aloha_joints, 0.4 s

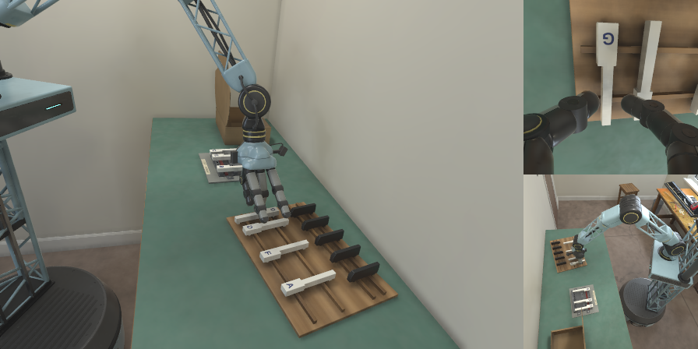R joints -26 49 -16 97 4 31 66, 768 134 74, 11 -15 -98, 58 -79 19, 23, tips 0 -24 176, 30 125 157, 0 21 178, -30 123 158. Torso joints 580. Base. Camera 879 -593 555, -12 87 -47, 98 18 10
[-0.457, 0.862, -0.283, 1.696, 0.075, 0.534, 1.150, 0.15, 0.000, -0.024, 0.176, 0.030, 0.125, 0.157, 0.000, 0.021, 0.178, -0.030, 0.123, 0.158, 0.580, 0.000, 0.000, 0.000]

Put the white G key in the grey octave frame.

[-0.453, 0.875, -0.280, 1.692, 0.077, 0.523, 1.149, 0.15, 0.000, -0.024, 0.176, 0.030, 0.124, 0.157, 0.000, 0.022, 0.178, -0.030, 0.126, 0.157, 0.579, 0.000, 0.000, 0.000]
